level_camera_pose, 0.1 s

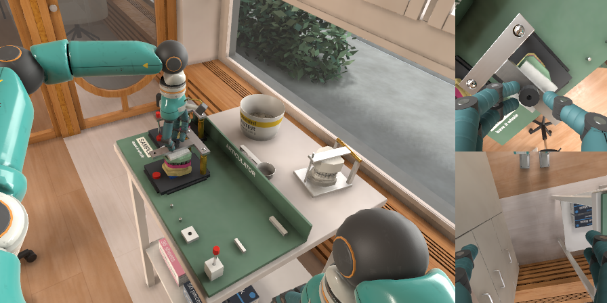R 145 472 161, 0 100 0, -41 0 91, 126, tips 0 -75 146, 12 74 147, -12 74 147. L -99 559 688, 0 100 0, -27 0 -96, 28, tips 0 23 145, 12 -22 146, -12 -22 147. Camera 1553, 5 65 76, 100 -7 0
R536618290500600500459500591126t500500500i500500500m500500500 L475640422500600500473500404028t500500500i500500500m500500500

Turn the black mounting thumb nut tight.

L476640422500600500524500403030i500498501
